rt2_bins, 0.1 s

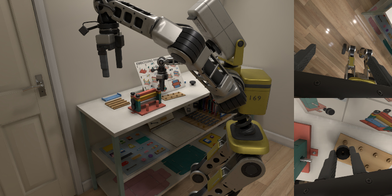R 440 -498 77, 0 0 -100, -19 -98 0, 28. L 458 316 442, 0 0 -100, 0 -100 0, 110. Base. Camera 157 985 622, 24 -89 -38, -97 -25 -5

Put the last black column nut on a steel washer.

0 129 131 134 128 128 156 218 128 128 128 128 128 128 0 128 128 128
